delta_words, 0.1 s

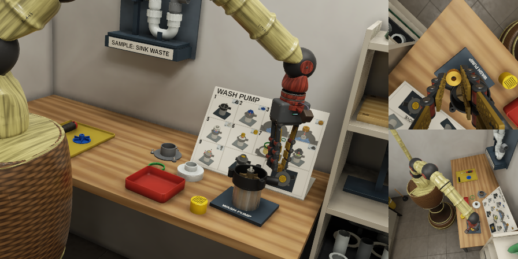R 289 476 1064, -1 100 0, -94 -1 -34, 26. Base. Camera 666, 4 36 93, 99 -11 0

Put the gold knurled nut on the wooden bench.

R right 21 down 26 near 19 cw 24 close 3
